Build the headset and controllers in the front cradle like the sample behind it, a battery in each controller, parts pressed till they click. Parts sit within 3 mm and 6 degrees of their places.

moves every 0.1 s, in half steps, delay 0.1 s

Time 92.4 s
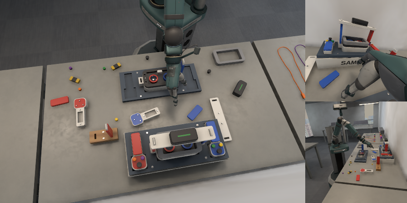C567 R530678334540588472451494413054t515499624i515591626m506544574e518576440

R388504489494528493500t500505500
R373510489495532491500
R366512489495534491500t500504500i500497500m500500498
R365514488492534493500t500502500i500501500m499500500
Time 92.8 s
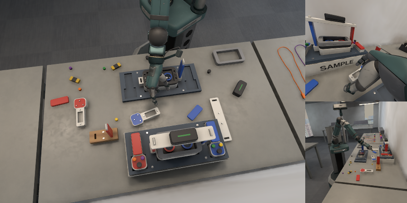C567 R508679332538585462435495424048t515504624i515590626m506544574e512577438

R364516490492532493500t500505500i500498500m500500498
R364516490492532493500t500499500i500502500m500500501
R364518490492532493500t500503500i500497500m500500499
R364520490491530494500t500498500i500500499m500500501
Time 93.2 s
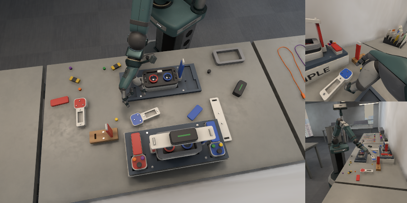C567 R478683328531579448417496444045t515507624i515589626m506544573e503581432

R364522490491530494500m500500501
R364522490491528494500i500501500
R366524490490528494500
R367524491490526494500t500499500
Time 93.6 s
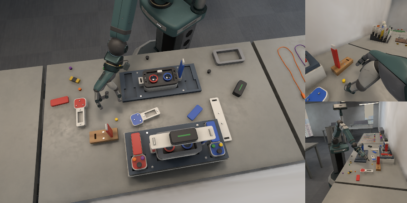C567 R450687325524574438407497462046t515506624i515589625m506544574e492589427

R376524491491524496500
R391524492493520497500
R414524495493516497500
R436520498494512498500
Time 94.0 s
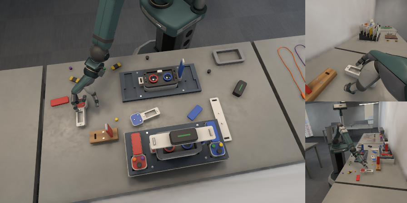C567 R430692323517571431403499475046t515505624i515589626m506544574e482597422

R465512501
R486504503
hold
hold
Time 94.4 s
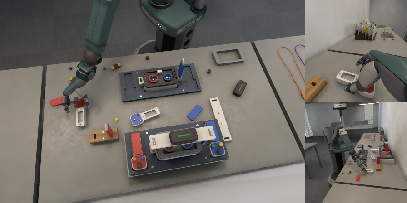C567 R424694323515569429402499479046t515505624i515589626m506544574e480600421

hold
R500500500
R500508500t500504500i500497500
R501520498
R503530499t500504500i500496500
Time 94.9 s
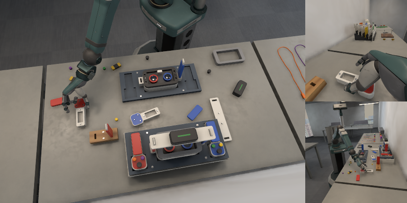C567 R424696323515569429402499479043t515507624i515587626m506544574e479601421

R502534501t500504500i500496500
R499530502t500504500i500496500
R499524502t500504500i500496500
R500518500t500504500i500496500
